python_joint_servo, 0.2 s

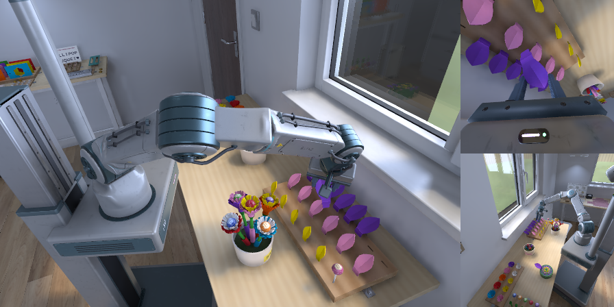R joints 42 57 55 88 -26 53 -56, 637 1 128, 3 40 -92, -92 36 13, 44. Torso joints 521. Base. Camera 410 -601 704, -4 81 -59, 100 -1 -9
arm.servo_j([0.737, 1.003, 0.966, 1.532, -0.446, 0.930, -0.973])
arm.gripper.move(0.044)
torso.move(0.521)
base.move(0.000, 0.000, 0.000)

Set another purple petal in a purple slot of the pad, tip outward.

arm.servo_j([0.704, 1.036, 1.049, 1.575, -0.506, 1.089, -1.260])
